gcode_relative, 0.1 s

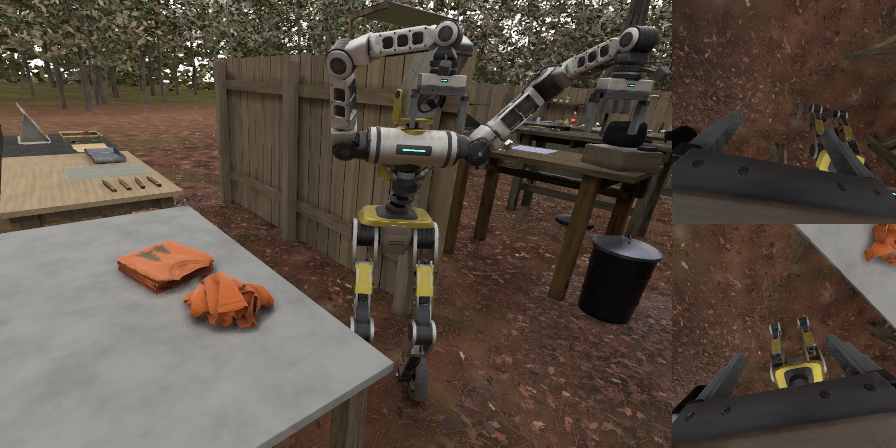R 340 -4 1266, 0 0 -100, 0 -100 0, 110. L 338 459 1281, 0 0 -100, 0 -100 0, 110. Base. Camera 1329 -273 1347, -94 2 -35, 1 100 6

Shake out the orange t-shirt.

T2 G91 G1 X-0.1 Y-0.4 Z-0.4
M100 (base) 12.6 0.1 -2.1
